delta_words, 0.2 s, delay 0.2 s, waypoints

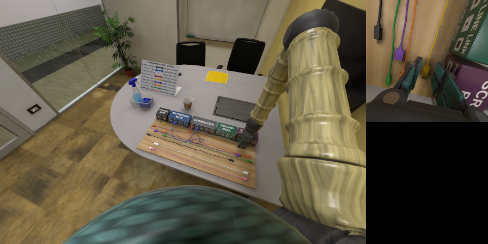R 420 830 518, 0 100 1, 36 -1 93, 32. Camera 887, 0 75 66, 100 0 0

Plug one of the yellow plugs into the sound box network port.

R right 2 down 7 near 2 ccw 3 close 9
